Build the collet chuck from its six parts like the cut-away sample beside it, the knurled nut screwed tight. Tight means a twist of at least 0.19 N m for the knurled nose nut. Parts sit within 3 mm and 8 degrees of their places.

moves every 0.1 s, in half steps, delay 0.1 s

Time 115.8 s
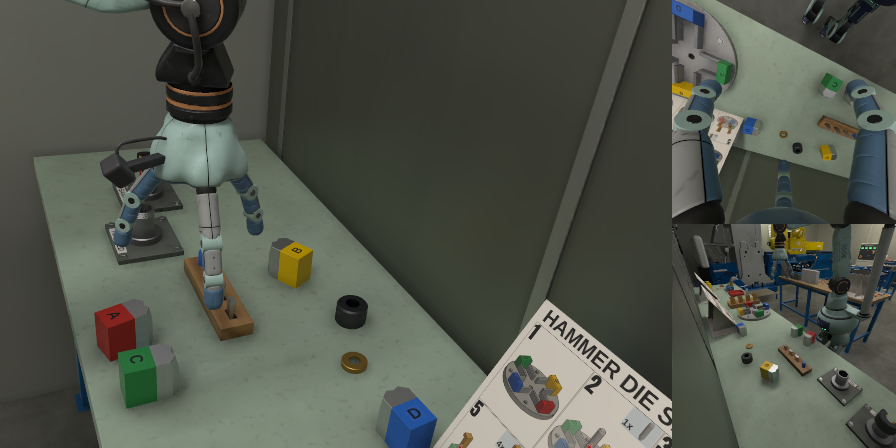C529 R475591391500600501465499594142t500418647i571541647m429541647e388517388

hold
B500501500
B502504500
B503509500
B505513500
B506517500
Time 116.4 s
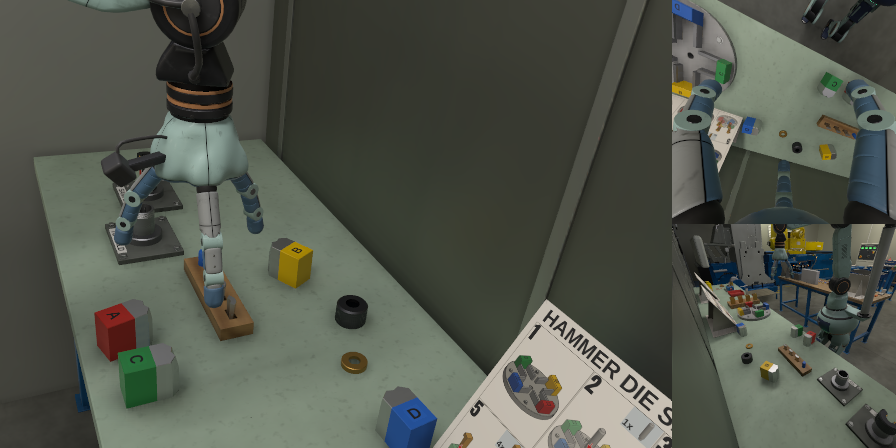C529 R475591392500600501465499594142t500418647i571541647m429541647e388517390

B508521500
B509524500
B510527500
B511530500
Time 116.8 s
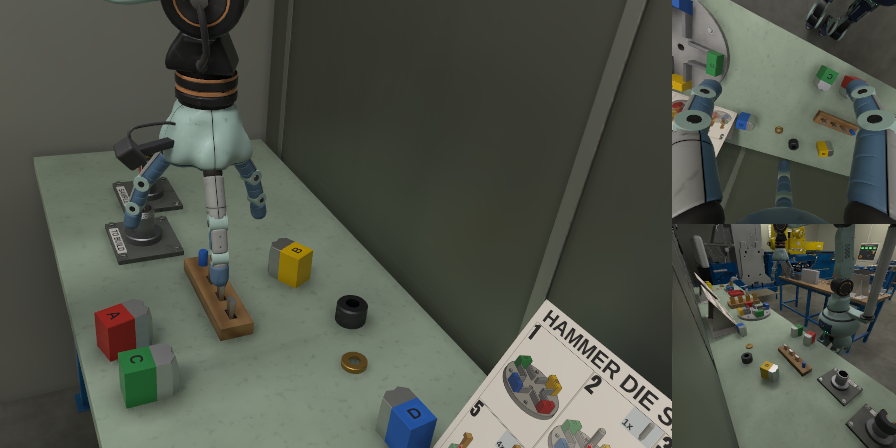C529 R475591402500600501465499594142t500418647i571541647m429541647e388517399

B512533500
B513534500
B514536500
B514537500
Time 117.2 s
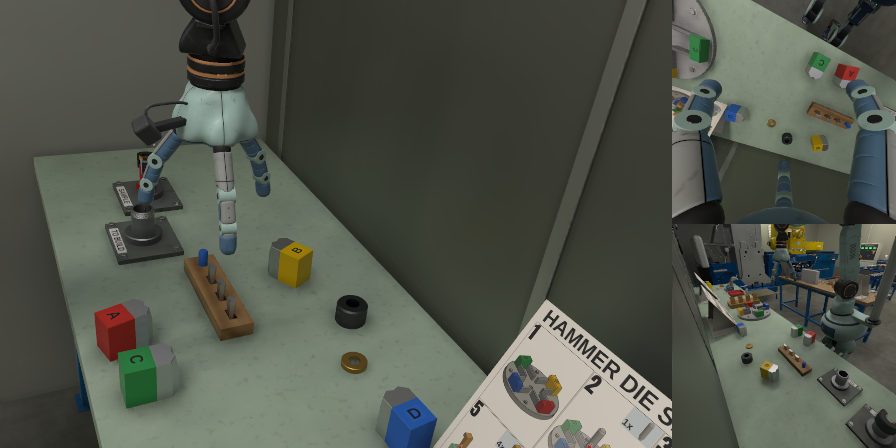C529 R475591417500600501465499594142t500418647i571541647m429541647e388517414

B514538500
B514538500
B514538500
B514536500
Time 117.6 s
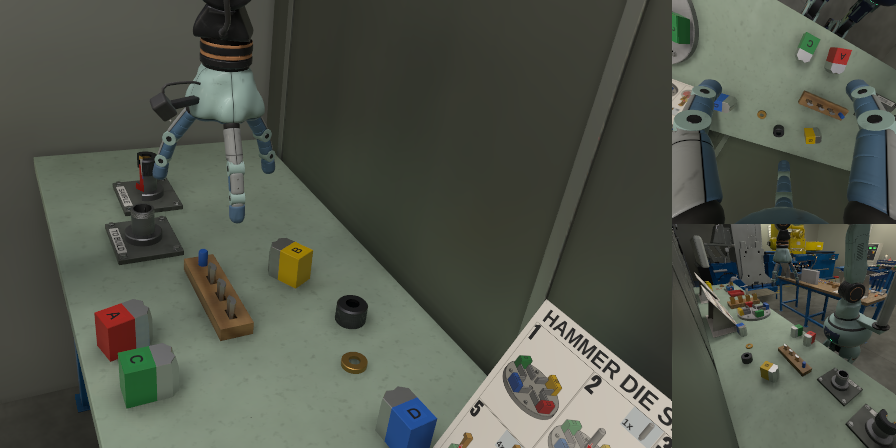C529 R475591435500600501465499594142t500418647i571541647m429541647e388517432

B513535500
B512534500
B512532500
B511529500
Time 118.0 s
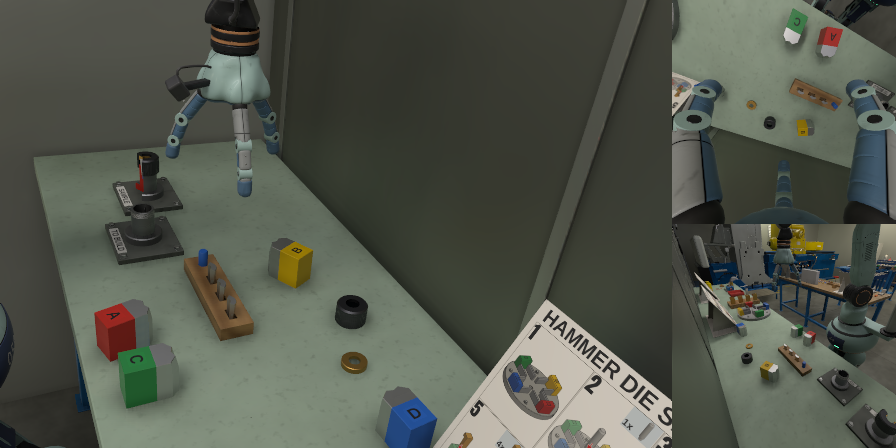C529 R475591451500600501465499594142t500418647i571541647m429541647e388517448

B510526500
B508522500
B507519500
B505515500
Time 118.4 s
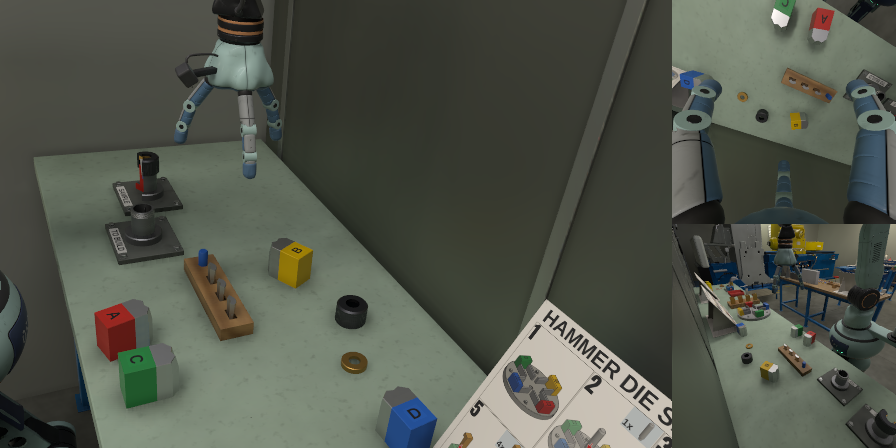C529 R475591464500600501465499594142t500418647i571541647m429541647e388517461

B504511500
B503507500
hold
hold
